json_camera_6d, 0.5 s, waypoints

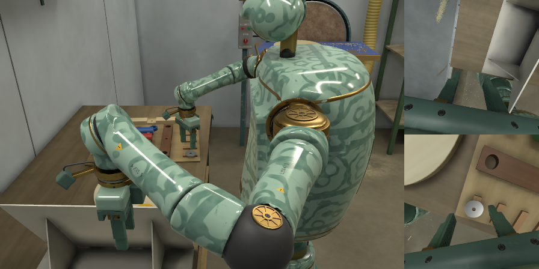R -56 32 1484, 1 89 45, -56 -37 74, 62. L -143 184 694, 3 90 44, 5 -45 89, 44. Base. Camera 769, -2 -89 -45
{"right": {"position": [-0.056, 0.032, 1.484], "rotation": [-0.830, 0.260, -0.494, -0.558, -0.370, 0.743], "gripper": 0.062}, "left": {"position": [-0.143, 0.184, 0.694], "rotation": [-0.998, 0.003, 0.056, 0.049, -0.446, 0.894], "gripper": 0.044}, "base": [0.000, 0.000, 0.000]}

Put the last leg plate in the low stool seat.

{"right": {"position": [-0.046, 0.027, 1.493], "rotation": [-0.850, 0.250, -0.464, -0.527, -0.382, 0.759], "gripper": 0.062}, "left": {"position": [-0.144, 0.184, 0.694], "rotation": [-0.998, 0.003, 0.056, 0.049, -0.445, 0.894], "gripper": 0.044}, "base": [0.000, -0.001, 0.000]}
